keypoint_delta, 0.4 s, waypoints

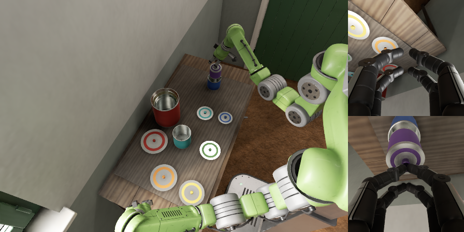R 169 959 965, -31 93 20, -57 -1 -82, 0, tips 18 -6 146, 18 9 148, -18 5 146, -18 -5 145. L -183 922 170, -10 93 36, -96 0 -27, 8, tips 18 12 146, 18 -12 147, -18 -11 146, -18 11 146. Base. Camera 1167, -5 84 54, 100 6 0

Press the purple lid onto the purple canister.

R501509500500499504499499504t500525484i500462474m500467477r500533477 L499500499498500500506500502t500500500i500499500m500500500r500500500 B500500500
